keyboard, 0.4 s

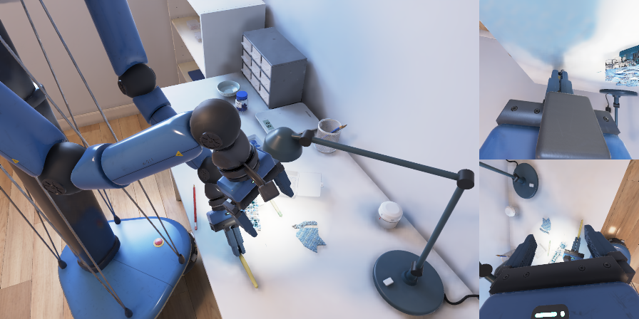R 53 521 378, 40 92 -2, -68 28 -67, 94. L -5 809 455, 32 71 -63, 90 0 45, 6. Camera 1591, 0 71 70, 100 0 0

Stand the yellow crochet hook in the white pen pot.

L> r20 x6
